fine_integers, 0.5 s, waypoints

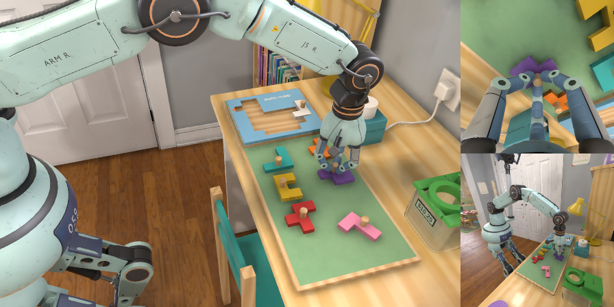R 634 16 44, 0 0 -100, -44 90 0, 11, tips 0 -13 147, 12 7 147, -11 7 148. Base. Camera 324 -545 641, 9 73 -68, 99 -16 -4
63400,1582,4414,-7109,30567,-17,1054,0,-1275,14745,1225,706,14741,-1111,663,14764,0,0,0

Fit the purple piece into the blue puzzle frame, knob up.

63324,1627,6723,-7110,30566,-12,0,0,259,13768,-750,-408,13446,847,-495,13271,-13,4,0
